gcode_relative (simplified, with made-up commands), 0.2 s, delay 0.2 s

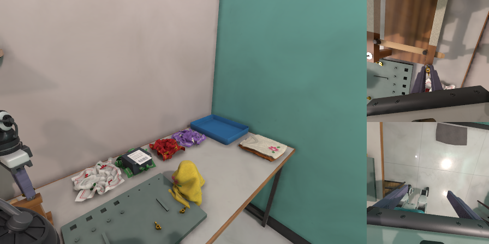R 416 -145 416, 0 0 -100, 0 -100 0, 128. L 20 732 161, 0 0 -100, -34 94 0, 14. Base. Head 49 24. Camera 131 69 609, 60 69 -41, 75 -66 0

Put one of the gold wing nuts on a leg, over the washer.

T2 G91 G1 X-0.1 Y-0.2 Z-3.7 A0.0 B0.0 C0.0 S0.0
